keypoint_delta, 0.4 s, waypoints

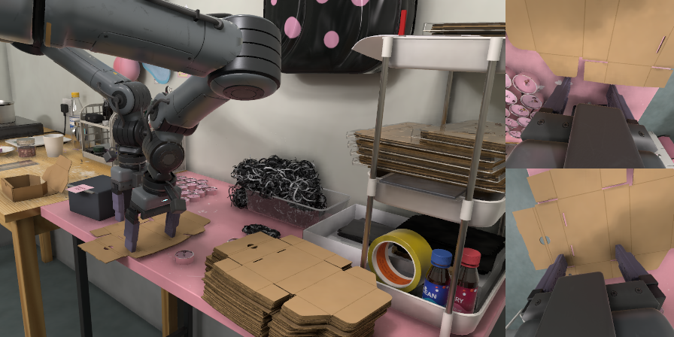R -209 399 858, -18 97 16, 66 0 75, 93. L -285 403 1007, -1 100 0, -72 0 -69, 70. Base. Camera 415, 1 27 96, 100 -3 0

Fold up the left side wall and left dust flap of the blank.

R498507496496500497502500504 L504500495497499497504499502 B500500500
